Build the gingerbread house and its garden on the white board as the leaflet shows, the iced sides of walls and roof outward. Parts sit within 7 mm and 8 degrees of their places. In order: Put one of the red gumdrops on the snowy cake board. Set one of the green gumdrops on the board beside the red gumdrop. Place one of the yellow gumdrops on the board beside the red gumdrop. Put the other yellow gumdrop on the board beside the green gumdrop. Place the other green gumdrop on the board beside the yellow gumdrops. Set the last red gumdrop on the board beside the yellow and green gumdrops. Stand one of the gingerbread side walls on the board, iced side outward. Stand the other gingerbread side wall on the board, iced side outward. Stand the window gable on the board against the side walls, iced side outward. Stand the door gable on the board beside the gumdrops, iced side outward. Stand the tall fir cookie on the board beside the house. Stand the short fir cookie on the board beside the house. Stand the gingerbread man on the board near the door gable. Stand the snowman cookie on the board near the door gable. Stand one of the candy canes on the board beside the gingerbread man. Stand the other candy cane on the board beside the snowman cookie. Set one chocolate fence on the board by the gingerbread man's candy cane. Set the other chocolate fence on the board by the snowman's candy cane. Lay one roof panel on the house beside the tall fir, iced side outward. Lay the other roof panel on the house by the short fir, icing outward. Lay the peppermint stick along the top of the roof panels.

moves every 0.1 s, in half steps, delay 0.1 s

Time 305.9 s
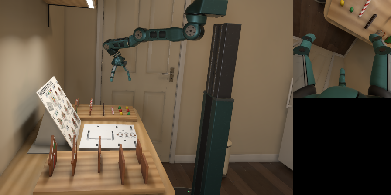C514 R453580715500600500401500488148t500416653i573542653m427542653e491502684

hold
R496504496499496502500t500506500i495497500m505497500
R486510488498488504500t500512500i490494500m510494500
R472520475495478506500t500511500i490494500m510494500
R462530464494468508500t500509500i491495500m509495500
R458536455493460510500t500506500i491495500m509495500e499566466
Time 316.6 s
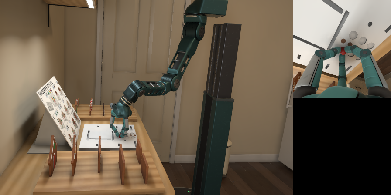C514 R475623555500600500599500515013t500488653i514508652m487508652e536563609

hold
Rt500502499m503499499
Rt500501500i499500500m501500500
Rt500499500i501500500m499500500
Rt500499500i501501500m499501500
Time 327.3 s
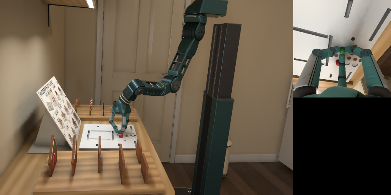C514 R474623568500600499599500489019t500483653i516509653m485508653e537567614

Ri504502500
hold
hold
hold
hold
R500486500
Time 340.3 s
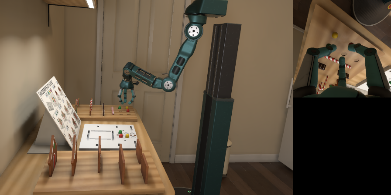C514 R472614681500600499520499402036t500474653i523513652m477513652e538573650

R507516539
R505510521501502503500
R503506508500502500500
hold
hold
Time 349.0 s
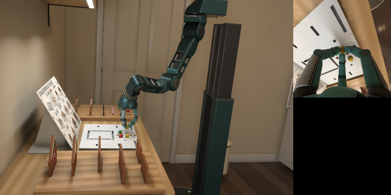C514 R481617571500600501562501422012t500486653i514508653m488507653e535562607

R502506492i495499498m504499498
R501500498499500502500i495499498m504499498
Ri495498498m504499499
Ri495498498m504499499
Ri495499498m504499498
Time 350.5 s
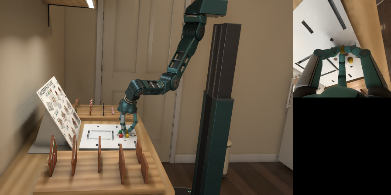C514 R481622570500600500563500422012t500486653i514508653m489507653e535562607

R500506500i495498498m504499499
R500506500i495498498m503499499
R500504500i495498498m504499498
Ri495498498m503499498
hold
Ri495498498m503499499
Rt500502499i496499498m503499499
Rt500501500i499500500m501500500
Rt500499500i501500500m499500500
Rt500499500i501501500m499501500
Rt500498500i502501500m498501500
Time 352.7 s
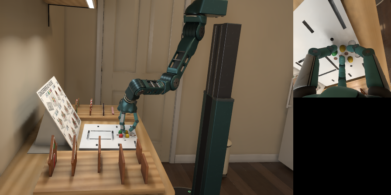C514 R481619570500600499562500422032t500475653i521512653m479512653e535562607

R480464555500514500500
R470474583500520500500
R467484599500524500500
R468490605502524501500
R470496606502522501500
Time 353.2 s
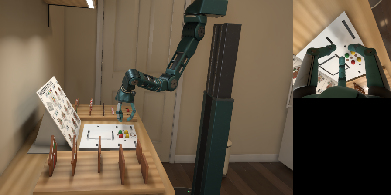C514 R474611589499600499549500413036t500473653i523513653m478513653e533566617

R470498606502524501500
R473500605502524501500
R476500607502526501500
R478498607502526501500
R481498607503526499500
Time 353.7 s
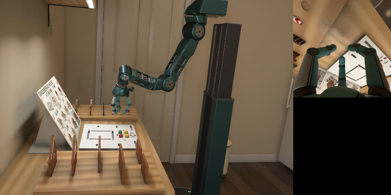C514 R467610619499600500527500404036t500473653i523513653m477513653e530568629

R484498608503528499500
R485498607503530499500
R487498607503530499500
R489500608503530499500
R491502609501530498500
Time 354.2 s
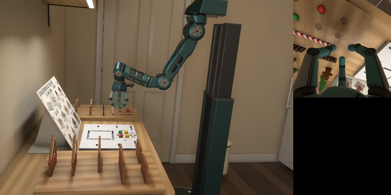C514 R463610649500600501500501400036t500473653i523513653m477513653e526567640

R493504608500530500500
R496512603500530500500
R496516594500528500500
R500520578499522502500
R499520560501516503500
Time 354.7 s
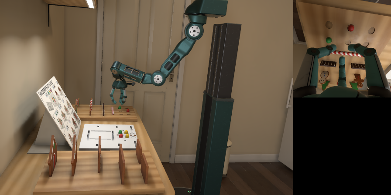C514 R461613677501600500473500404036t500473653i523513653m477513653e520564652

R501516538501512503500
R501510521500508500500
R500506509
hold
hold
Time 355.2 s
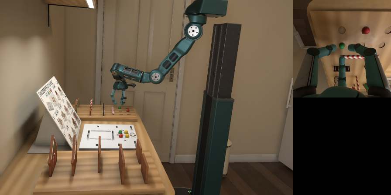C514 R461616684500600499465500406036t500473653i523513653m477513653e519563654

hold
hold
R503512499501500503500
R503524499
R502528501
R500524500
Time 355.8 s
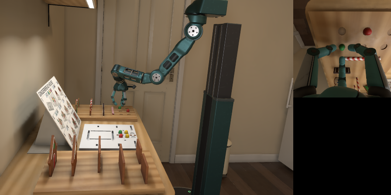C514 R461620684499600500465500406036t500473653i523513653m477513653e520563654

R500518500
R500510500
R500504500
hold
hold
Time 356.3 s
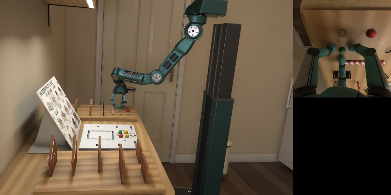C514 R461623684499600500465500406036t500473653i523513653m477513653e520563654

Rt500504500i497498500m503498500
Rt500506500i495497500m505497500
Rt500506500
Rt500506500i495497500m505497500
Rt500506500i495497500m505497500
Rt500506500i495497500m505497500
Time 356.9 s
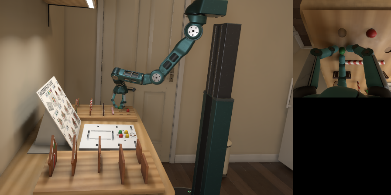C514 R461623684499600500465500406022t500481653i517510653m483510653e520563654

Rt500506500i495497500m505497500
Rt500506500i495497500m505497500
Rt500503499i497498499m503498499
Rt500504497i495497497m505497497
hold
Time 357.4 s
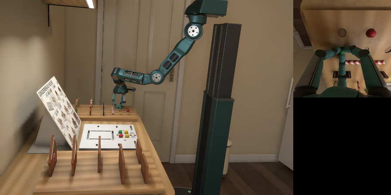C514 R461623684499600500465500406013t500486654i514508654m487508654e520563654

hold
Rm504498498
hold
hold
R500488500
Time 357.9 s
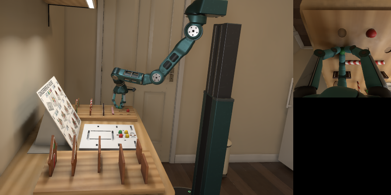C514 R461623684499600500465500406013t500486653i514508653m487508653e520563654

R499474497
R502472483500494500500
R504474464501488498500
R510476436502480496500
R512476412501472498500
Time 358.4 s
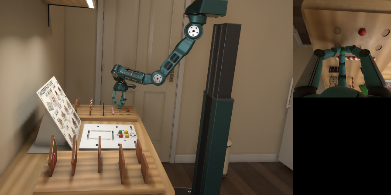C514 R462616677500600501474501404013t500486653i514508653m487508653e523565650

R516480399501468498500
R519484393501466498500
R521490394501466498500
R524494393498466499500
R525498394498466499500
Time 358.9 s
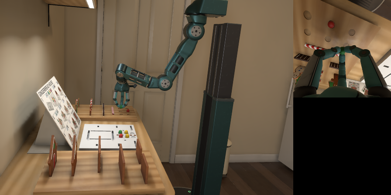C514 R468612648501600502505502400013t500486653i514508653m487508653e532570639

R525500394498466499500
R527500395498468499500
R527500395497468501500t500503499
R529500396497468501500
R530500394498470499500
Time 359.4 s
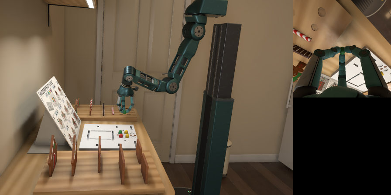C514 R476612619500600502536502407013t500486653i513508653m487508653e539572630

R532500395498470499500
R531500397498470499500
R532500395498472499500
R533500398498472499500
R531502397499472497500
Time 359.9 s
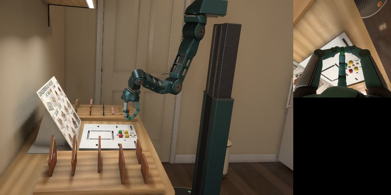C514 R484612590500600502560501420013t500486653i513508653m487508653e541570620

R531506397499474497500
R525510399498474499500
R519514407497476501500
R513516424497480501500
R507516441497484501500
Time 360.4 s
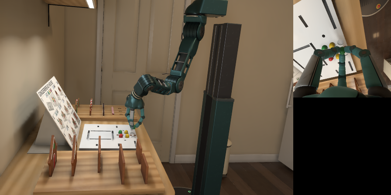C514 R491616564500600502577501436013t500486653i513508653m487508653e541564607

R503514462497488501500
R502510479497494501500
R501504489497498501500
hold
hold
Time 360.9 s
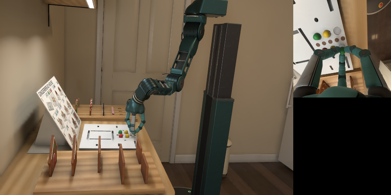C514 R491618558499600500581500441013t500486653i513508653m487508653e541563603

hold
hold
R496508503
R496516504
R496518503
R497516501500498500500
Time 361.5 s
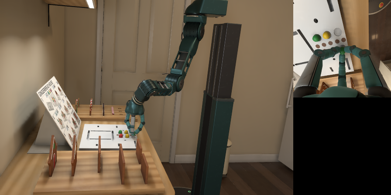C514 R491621558500600500581500441013t500486653i513508653m487508653e541563604

R500512500
R500508500500500500500
R500506500
R500506500
hold
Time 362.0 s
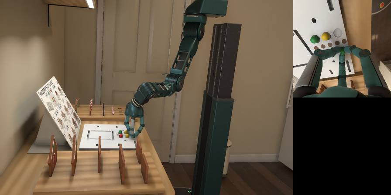C514 R491623558500600500581500441013t500486653i513508653m487508653e541563604

hold
hold
Rt500502499i497498498m503498498
Rt500501499i499499499m501499499
Rt500499500i501500500m499500500
Rt500499500i501501500m499501500
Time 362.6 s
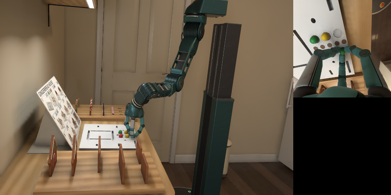C514 R491623558500600500581500441014t500485653i514508653m486508653e541563604

Rt500498500i502501500m498501500
Rt500497500i502501500m498501500
Rt500494500i505503500m495503500
Rt500493500i505503500m495503500
hold
hold
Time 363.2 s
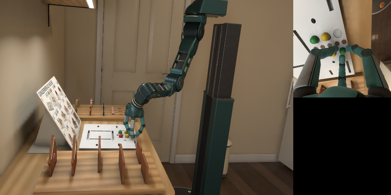C514 R491623558500600500581500441028t500478653i519511653m481511653e541563604

hold
hold
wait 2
R500484500
R499468502t500498500i501501500m498501500
R497460510500502500500t500497500i502501500
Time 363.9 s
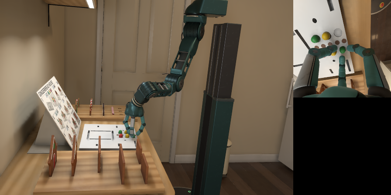C514 R491620558500600500581500441031t500476653i521512653m479512653e541563604

R490458524500508500500
R480462550500516500500
R471470577500522500500
R469478594500524500500m499500499
R470484601502526501500
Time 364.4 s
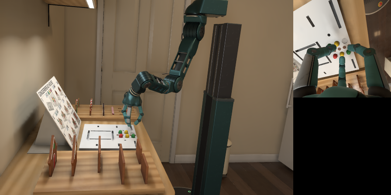C514 R485611574499600499571500429035t500474653i522513653m478513653e539566612

R473492605501526503500
R477496605501524503500
R480498604502524501500
R480498604502524501500
R482500605502526501500
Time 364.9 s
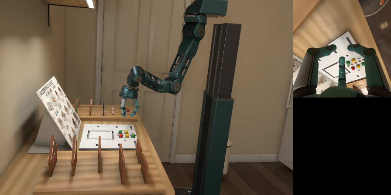C514 R478609603498600500552501415036t500474653i522513653m477513652e540571625

R484500606502526501500
R488500606502526501500
R490498606502528501500
R492500606503530499500
R494500606503530499500
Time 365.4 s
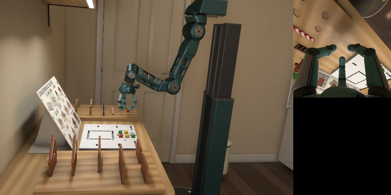C514 R475609632498600501528502404036t500474653i522513653m477513652e540573635

R497504606501530498500
R500508605501530498500
R502514599501528498500
R504520591500526500500
R506522574500522500500
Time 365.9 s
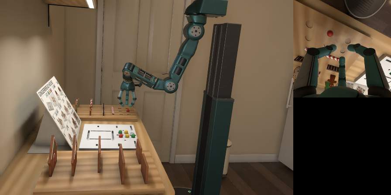C514 R475612660499600501501501400036t500474653i522513653m477513652e539573644

R507520555500518500500
R506516534500512500500
R504510520500506500500
R502506510
hold
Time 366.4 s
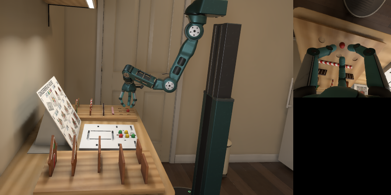C514 R476616670500600500491500400036t500474653i522513653m477513652e539573647

hold
hold
hold
R501512498
R502526496500502500500
R501530498
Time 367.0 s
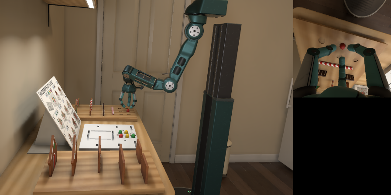C514 R476619669500600500490500400036t500474653i522513653m477513652e540573647

R500526500
R500520500
R500512500
hold
hold
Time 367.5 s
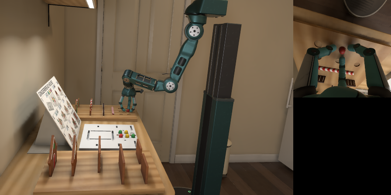C514 R476623669500600500490500400036t500474653i522513653m477513652e540573647

Rt500504499i496498499m502499500
Rt500506499i495497499m504498500
Rt500506500i495497500
Rt500504500i496498500m504498500
Rt500504500i496498500m504498500
Rt500505500i495497500m504498500
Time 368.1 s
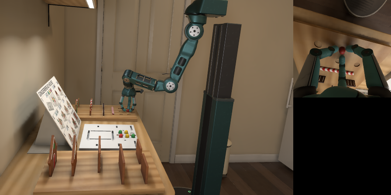C514 R476623669500600500490500400024t500480652i517510653m482511652e540573646

Rt500505500m504498500
Rt500505500i495497500m504498500
Rt500505500i497499500m504498500
Rt500499500i500500499m504498500
Rt500502499i496498498m502499499
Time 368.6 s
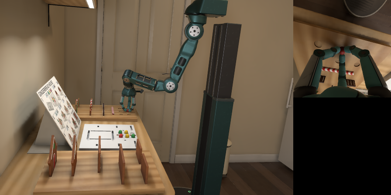C514 R477623669500600500490500400014t500485653i513508653m486508653e540573646

Rt500504498i494496497m503498498
Rm502499498
Ri495497498
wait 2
R500488500
R499476497
R500474487500496500500
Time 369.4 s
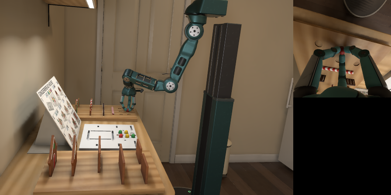C514 R477621669500600500490500400013t500486653i512507653m486508652e540573646

R502476470501490498500
R504478442501480498500
R504478419501474498500
R507478405501470498500
R508482399498468499500
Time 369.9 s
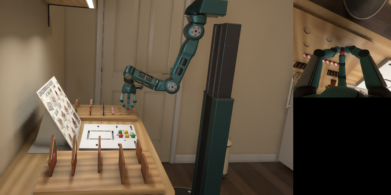C514 R478614652501600501510501400013t500486653i512507653m486508652e542574641

R510488398498468499500
R513492397498468499500
R515496398498468499500
R516496399498470499500
R516498399498470499500
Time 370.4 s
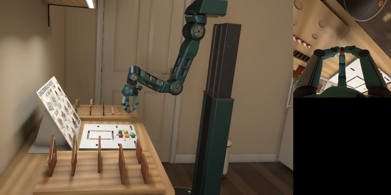C514 R481612624501600501539501408013t500486653i512507653m486508652e544574634

R517500397498470499500
R517502397498470499500
R517502397498470499500
R516506399498470499500
R516508401498470499500
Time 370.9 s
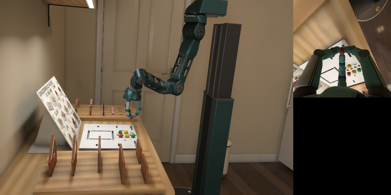C514 R486613595501600502564501423013t500486653i512507653m486508652e544572624

R514512404497472501500
R509514413497476501500
R506516429497480501500
R504514446497484501500
R502510465497490501500
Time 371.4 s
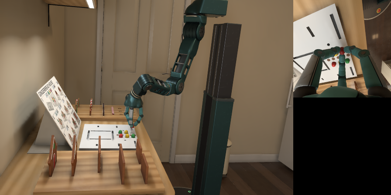C514 R489617574500600501579500438013t500486653i512507653m486508652e543568614

R502506479497494501500
R502504492
hold
hold
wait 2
R499508502500498500500
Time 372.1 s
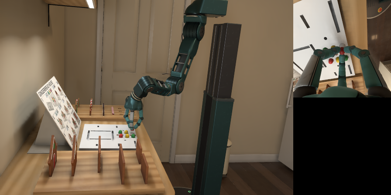C514 R489617571500600500580500441013t500486653i512507653m486508652e543568613

R500518504
R501520503
R500516500
R500512500
R500510500
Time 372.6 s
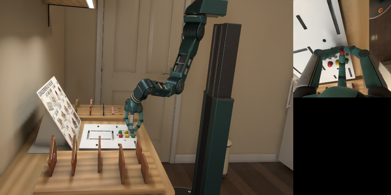C514 R489622571500600500581500441013t500486653i512507653m486508652e543568613

R500508500
R500504500
R500502500
hold
hold
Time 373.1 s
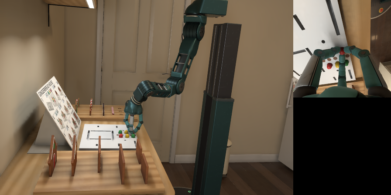C514 R489623571500600500581500441013t500486653i512507653m486508652e543568614

Rt500502499i498499499m501499499
Rt500501500i499500500m501500500
Rt500499500i501501500m499500500
Rt500498500i502501500m498501500
Rt500497500i502501500m498501500
Rt500497500i503502500m497502500
Rt500493500i507504500m494504500
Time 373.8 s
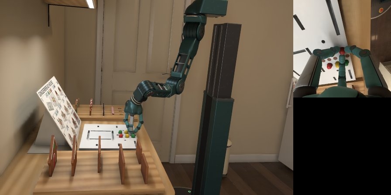C514 R489623571500600500581500441018t500483653i514508653m484509652e543568614

Ri506503499m496503500
hold
Ri501501500
hold
hold
R500486500
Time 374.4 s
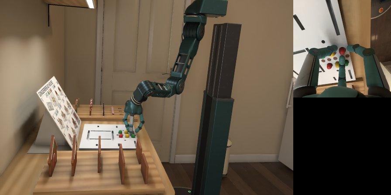C514 R489623571500600500581500441030t500477653i520512653m480512652e543568614

R500470500t500498500i502501500m498501501
R496458498499498502500
R493450492494494504500m499501500
R484438483484488510500
R477428475475482514500
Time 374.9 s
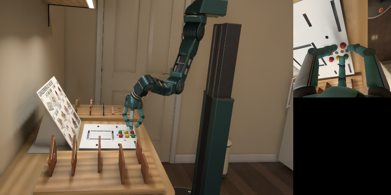C514 R488613570498600496583500444034t500475653i522513653m478513653e543569614

R476422472472480515500
R478426476472480515500
R483438480477484515500
R487452485483488512500
R490468488488492507500
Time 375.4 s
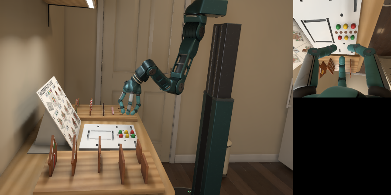C514 R482594563486595471591501459034t500475653i522513653m478513652e543570617

R495480493493494505500
R497490496496498503500
hold
hold
hold
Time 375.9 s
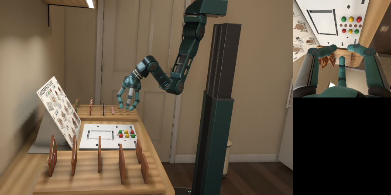C514 R481590561484593466592502462034t500475653i522513653m478513652e543570617

B500500499
B500500494
B500500487
B501500480
R499500502 B501500473
B501500467
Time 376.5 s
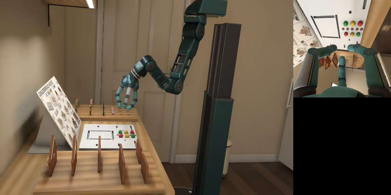C514 R476590567482593467590502456034t500475653i522513653m478513652e541570620

R499500502 B501500461
R499500502 B502500455
B502500450
R499500502 B502500445
B502500440
